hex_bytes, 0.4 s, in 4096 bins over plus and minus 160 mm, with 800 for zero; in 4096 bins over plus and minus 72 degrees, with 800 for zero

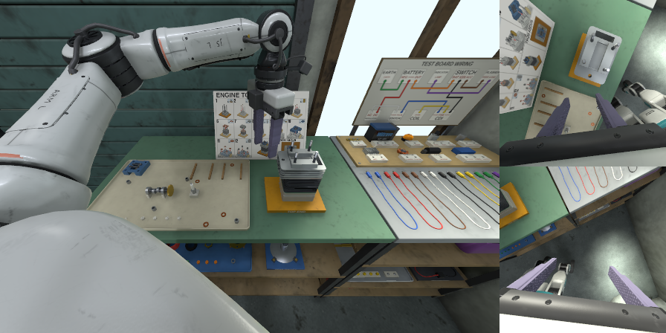R 438 207 25, 0 100 0, 83 0 -56, 128. L 44 279 399, 0 100 1, 48 1 -88, 64. Base. Head 34 42. Camera 506, 0 67 74, 100 0 0

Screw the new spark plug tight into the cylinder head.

80080080080080080000050C65E98E7FC7F862AC13800800800800800
